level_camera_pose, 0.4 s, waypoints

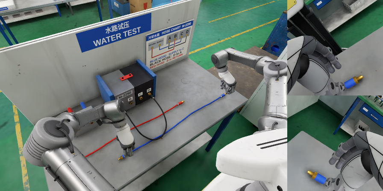R 541 801 776, 6 100 4, 56 0 -83, 29, tips 15 28 134, 26 73 136, 7 73 135, -11 43 71. L -106 800 356, -6 100 -4, -54 0 84, 29, tips 15 -28 134, 26 -73 136, 7 -73 135, -11 -43 71. Base. Camera 876, -1 74 67, 100 1 0
R635700444506600504556500417029t500500500i500500500m500500500r500500500 L474700339494600496446500584029t500500500i500500500m500500500r500500500 B500500500

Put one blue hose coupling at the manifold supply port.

R637715445506600504554500416029t499500500 L472715338494600496445500584029r500500499
